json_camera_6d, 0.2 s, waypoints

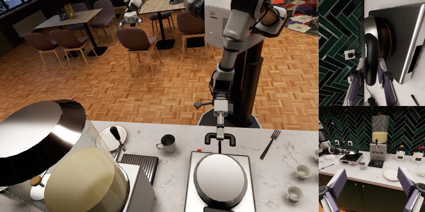R -163 -452 1061, 6 73 -68, -99 15 8, 96. L 233 114 723, -11 95 -28, 26 30 92, 21. Camera 789, -19 -71 -68
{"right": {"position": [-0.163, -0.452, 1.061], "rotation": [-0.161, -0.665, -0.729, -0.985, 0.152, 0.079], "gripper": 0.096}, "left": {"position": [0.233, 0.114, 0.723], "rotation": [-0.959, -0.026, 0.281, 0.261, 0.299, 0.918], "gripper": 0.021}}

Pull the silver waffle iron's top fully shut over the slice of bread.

{"right": {"position": [-0.163, -0.452, 1.061], "rotation": [-0.160, -0.666, -0.729, -0.985, 0.152, 0.077], "gripper": 0.096}, "left": {"position": [0.241, 0.132, 0.751], "rotation": [-0.958, -0.022, 0.285, 0.258, 0.363, 0.895], "gripper": 0.014}}
